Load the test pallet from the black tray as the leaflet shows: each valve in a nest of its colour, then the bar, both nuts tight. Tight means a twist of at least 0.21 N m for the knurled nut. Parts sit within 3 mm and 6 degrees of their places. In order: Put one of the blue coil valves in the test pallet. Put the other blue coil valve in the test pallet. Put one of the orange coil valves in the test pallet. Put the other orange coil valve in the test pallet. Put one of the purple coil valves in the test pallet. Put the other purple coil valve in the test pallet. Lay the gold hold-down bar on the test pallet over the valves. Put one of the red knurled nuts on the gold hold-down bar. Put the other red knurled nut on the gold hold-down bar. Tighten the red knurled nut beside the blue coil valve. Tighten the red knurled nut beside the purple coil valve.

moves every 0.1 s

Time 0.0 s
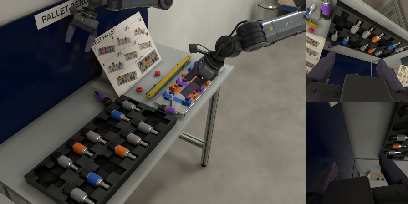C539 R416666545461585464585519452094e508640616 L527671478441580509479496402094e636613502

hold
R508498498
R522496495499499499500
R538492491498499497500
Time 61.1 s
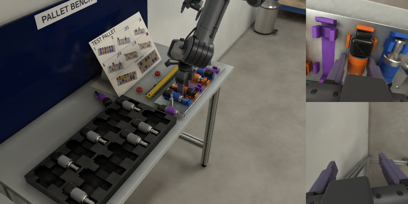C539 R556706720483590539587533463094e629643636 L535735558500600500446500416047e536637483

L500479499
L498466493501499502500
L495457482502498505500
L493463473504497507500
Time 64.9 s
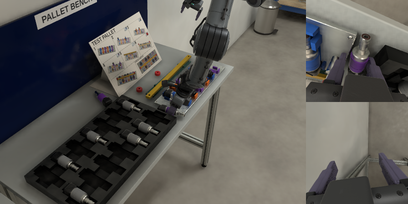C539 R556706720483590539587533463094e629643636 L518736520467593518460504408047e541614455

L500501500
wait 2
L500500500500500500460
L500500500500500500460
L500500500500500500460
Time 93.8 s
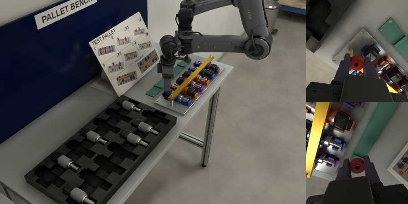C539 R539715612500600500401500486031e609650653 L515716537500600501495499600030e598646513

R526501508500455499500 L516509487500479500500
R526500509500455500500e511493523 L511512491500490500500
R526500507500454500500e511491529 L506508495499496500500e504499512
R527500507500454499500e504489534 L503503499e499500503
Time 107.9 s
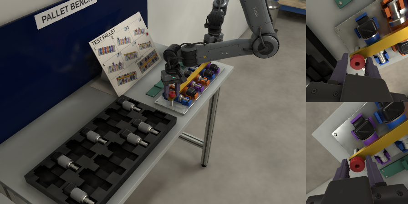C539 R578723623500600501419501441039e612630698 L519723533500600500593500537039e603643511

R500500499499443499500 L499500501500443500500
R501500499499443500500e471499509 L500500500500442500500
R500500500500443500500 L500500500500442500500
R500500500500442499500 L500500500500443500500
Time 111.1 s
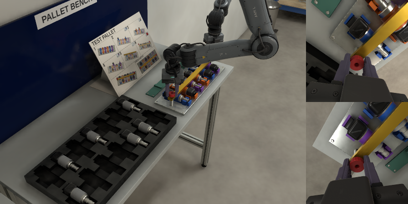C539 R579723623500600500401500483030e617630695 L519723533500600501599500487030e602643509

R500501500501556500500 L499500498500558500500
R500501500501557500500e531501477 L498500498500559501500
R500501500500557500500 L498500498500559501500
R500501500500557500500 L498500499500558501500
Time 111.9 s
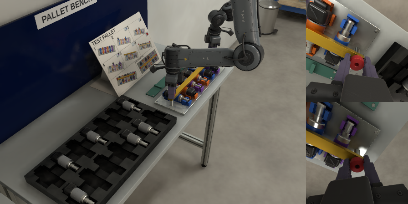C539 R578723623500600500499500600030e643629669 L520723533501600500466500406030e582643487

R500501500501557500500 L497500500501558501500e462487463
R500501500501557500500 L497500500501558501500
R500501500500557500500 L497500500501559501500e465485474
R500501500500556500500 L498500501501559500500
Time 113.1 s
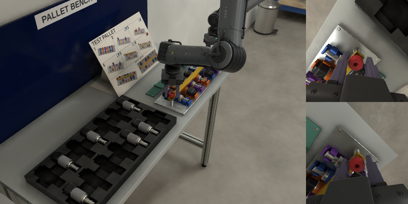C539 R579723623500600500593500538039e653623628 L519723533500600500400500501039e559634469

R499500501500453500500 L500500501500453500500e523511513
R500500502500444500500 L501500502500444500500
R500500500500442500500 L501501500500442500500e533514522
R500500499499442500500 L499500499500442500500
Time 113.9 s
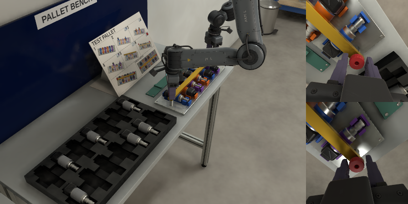C539 R578723623500600501446499584039e638630677 L519723533500600501517501402039e586644491

R500500499499443499500 L500500500500443500500
R500500499500443499500 L500500500499442500500
R499499499499442500500 L499499500499442500500
R500499499499443500500 L500499500500443500500
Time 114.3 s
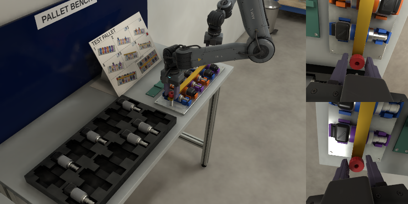C539 R578723623500600500401500511039e624630691 L519723533501600501588500452039e598645505

R501500499500443499500 L500500500500443500500
R499500499500443499500 L499500499499443500500
R499500499499443499500 L499500500499443500500
R501500499499443499500 L500500501499443500500
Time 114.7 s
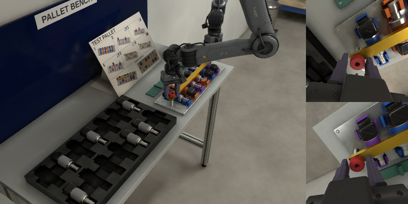C539 R578723623500600501429500430039e610630698 L519723533501600501593499538039e603644512

R501501499500443500500 L500500500499443500500
R499500499500442500500e469500508 L499499500500442501500
R500500500500442499500 L499499500500442501500
R502500500499443499500 L501500500500443500500
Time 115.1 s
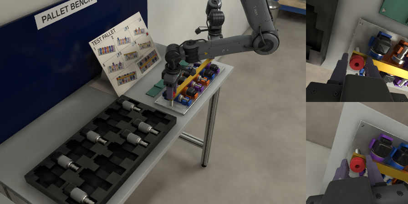C539 R579723623500600501510501401039e595630702 L519723533500600501529499596039e605643517

R500500500499443499500 L500501499499443499500e497502516
R499500499500443499500 L499500500499443499500
R500501500500447500500 L500500501500447500500
R500501500500467500500 L501500499500467500500
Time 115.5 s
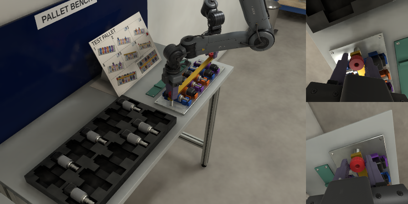C539 R578723623499600500579501439039e580629702 L519723533500600501450499587039e604644526

R501500501
R502500499500499499500 L499500499499499500500
hold
hold
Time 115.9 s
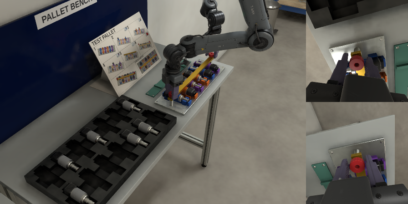C539 R579723623500600501581500442039e578629702 L519723533500600500447500585039e603644526

R500500500500500500480 L500500501500501500480
hold
L500500500500500500500
hold
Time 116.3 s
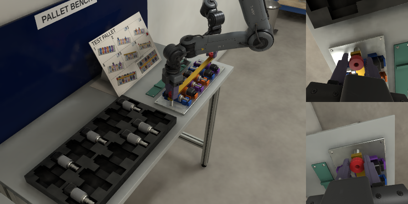C539 R579723623500600501581500442031e578629702 L519723533500600500447500585032e603644526

hold
hold
R500500500500504500500 L500500500500504500500
R500500500500525500500 L500500500500525500500
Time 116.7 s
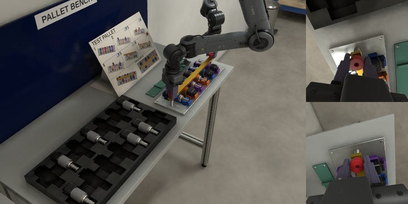C539 R579723623500600501577500436030e579629702 L519723533500600500454500589031e603644525

R500500500500547501500 L500500500500547500500
R500500500500556501500 L500500500500556500500
R500500500500558500500 L500500500500558500500
R499500500500559500500e539502496 L500500499500558500500
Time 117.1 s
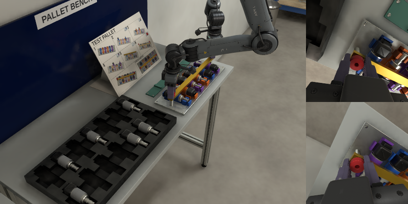C539 R579724623500600500502500400030e592629702 L519723533500600500536500593031e604643518

R499500500500558500500 L500500499500558500500
R499500500500558500500 L500500499500559500500
R500500500500558500500 L500500499500558500500
R500500501501558500500 L499500498500558500500
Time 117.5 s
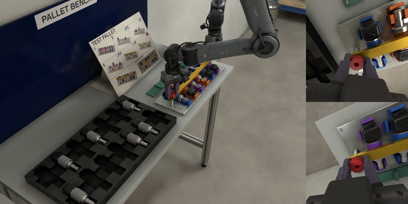C539 R579724623500600500423500436030e608630699 L519723533500600500595500531031e603643512

R500500501501557500500 L499500498500558500500
R500500501501557500500e533500483 L499500498500558500500
R500500501501558500500 L499500498500558500500
R500500501501558500500 L498500498500559500500
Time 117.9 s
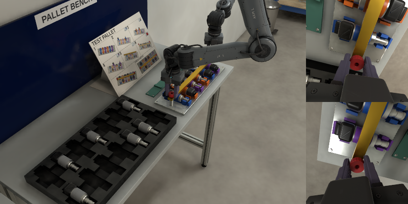C539 R578724623500600500402500520030e622630692 L520723533501600501584500445031e599644506

R500500501500557500500 L498500498500559501500
R500500501500557500500 L498500498500558501500
R500500500500558500500 L497500499500558501500e471497465
R500500500500558500500 L497500499500558501500e467494461
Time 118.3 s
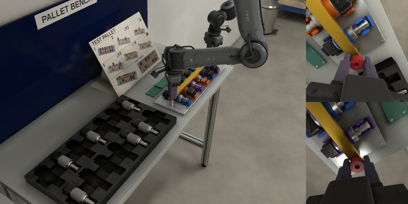C539 R578724623500600500454500589030e636629679 L520723533501600500510500400031e589645495

R500500500500558500500 L497500499500558501500e463491459
R500500500500557500500 L497500500500558501500e462489460
R500500500500557500500 L497500500501558501500e462486464
R500500500500557500500 L497500500501558501500
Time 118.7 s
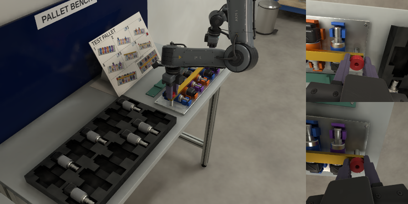C539 R578724623500600500539500592030e648628658 L520723533501600500429500430031e573640479

R500500500500558500500 L497500500501559501500e465485474
R500500500500558500500 L498500501501559501500
R500500500500554500510 L498500501501554501510e472487485
R501500500500533500509 L498500501500533500508
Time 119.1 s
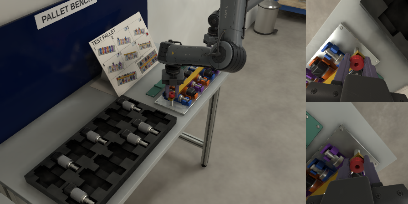C539 R578724623500600500594500534030e653623631 L519723533500600500400500504030e559634470

R501500500500511500500 L499500501500511500500
hold
hold
R498499498500499500500
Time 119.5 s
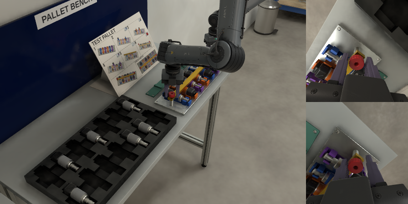C539 R579724623500600500595500530039e653622627 L519723533500600500400500508038e558634469

R497499498500495500500 L499500499500496500500
R498500499500475500500 L499500500500476500500
R499500500500453500500 L500500501500453500500e524510511
R499500501500443500500 L501501502500443500500
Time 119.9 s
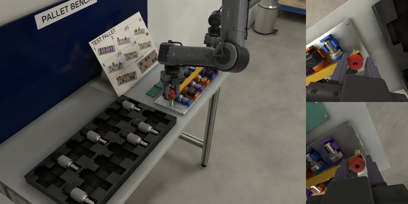C539 R579724623500600501570499571039e652625639 L519723533500600501408501460038e563636472

R500500500500442500500 L501501500500442500500e534514520
R499500499499442500500 L499500499500443500500
R500500500499442499500 L500500500500443500500e536513529
R500500500500442499500 L499500501499442500500
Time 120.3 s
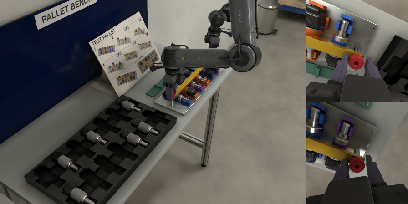C539 R579724623500600501488499599039e645629666 L519723533500600501473501404038e578642482

R500500500500443500500 L500500500499442500500e536509536
R499500499499443500500 L500499500499442500500
R500499498499443499500 L501500500500442500500
R500499499499443499500 L499500500500443500500
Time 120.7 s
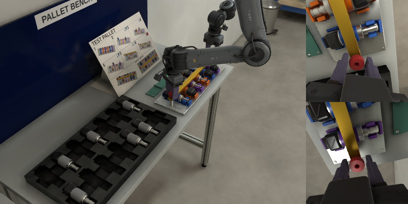C539 R579724623500600501415500553039e631630685 L519724533501600501558501419038e592645498

R500500499499443500500 L499499500499443500500
R500500499500442500500 L500499501499443500500
R500500499500443500500 L499499500499443500500
R500500499499443499500 L499500499499443500500
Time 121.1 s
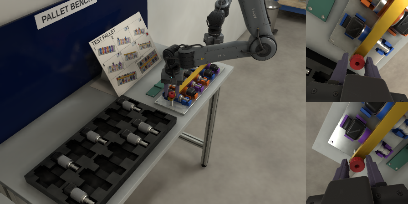C539 R579724623500600501405500467039e616630696 L519723533501600501600499494038e600644508

R500500500500443499500 L500500500499443501500
R500500499500443499500 L500500500500443501500
R500500499500443499500 L499500500500443500500
R501500500499443499500e471499507 L499500500500442500500
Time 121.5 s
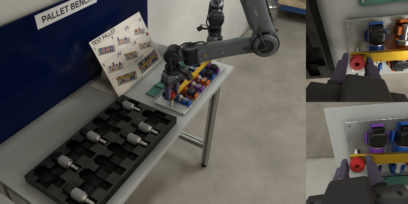C539 R579724623500600501466501406039e602630700 L519723533500600501568499574038e604643514

R500500500499442500500 L499500500499442500500
R500501499500442500500 L500500500499443500500
R500501499500443499500 L500500500500443500500e499502518
R500500499500443499500 L500500500500442500500
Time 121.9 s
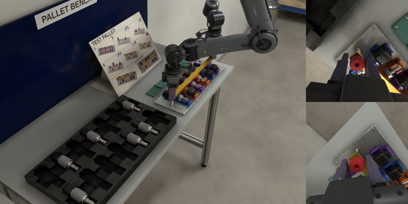C539 R579724623500600500552500414039e587630702 L519723533500600501485499599038e605643521

R501499501500447499500e470497500 L500500501500446499500
R500500500500467499500 L500500499500468500500
R501501500500489500500 L501500499499490500500
hold
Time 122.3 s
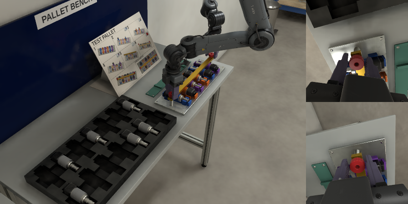C539 R579724623500600501582501442039e578629702 L519723533500600500447500585038e604644526

hold
hold
hold
R500500500500500500480 L499500500500500500481
hold
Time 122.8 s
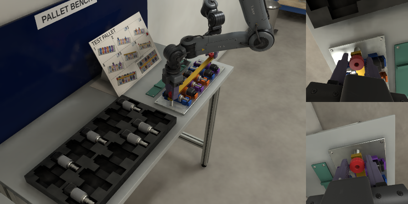C539 R579724623500600501581501442039e578629702 L519723533500600500447500585038e603644525

L500500500
hold
hold
hold
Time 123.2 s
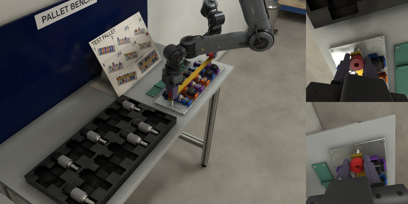C539 R579724623500600501581501442031e578629702 L519723533500600500447500585031e603644525

R500500500500512500500 L500500500500512500500
R500500500500533500500 L500500500500534500500
R500500500500547500500 L500500500500549500500
R499500500500550500500 L500500500500554500500
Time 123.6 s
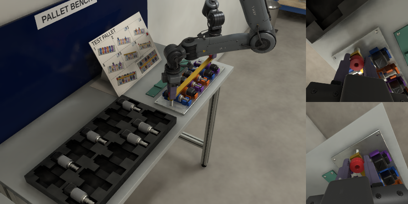C539 R579724623500600501550501413031e586629702 L519723533500600500489500599031e604644520

R499500500500551500500 L500500500500554500500
R499500500500551500500 L500500499501554500500
R499500500500551501500 L500500499501554500500
R499500500500551501500e531500495 L500500499500554500500
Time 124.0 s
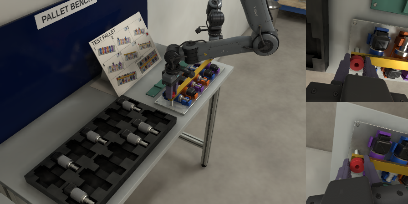C539 R579724623500600500474500403031e599630701 L519723533500600501565500576031e604643515

R499500501500551500500 L500500498500554500500
R499500501500550500500 L500500498500554500500
R499500501500550500500 L499500498500554500500
R499500501500551501500 L499500498500554500500
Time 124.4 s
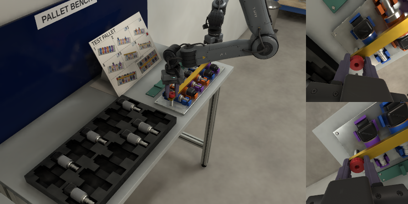C539 R579724623501600500413500450031e613630697 L519723534500600501600500503031e602644509

R500500501501551501500 L499500498500554501500
R500500501500551500500 L498500498500554501500e486501480
R500500501500551500500 L498500498500554501500
R500500501501550500500 L498500498500554501500e479501474
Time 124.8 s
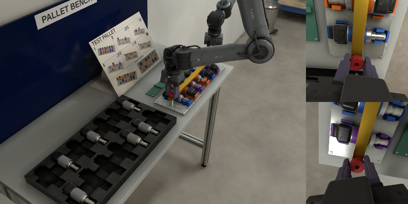C539 R578724623500600500404500526031e625630690 L520723533501600501570500429031e596645502

R500500501501550500500 L497500498500554501500
R500500501500551500500 L497500499500554501500e471497464
R501500501500551500500 L497500499500554502500
R501500501500551500500 L497500499501554501500e465490461
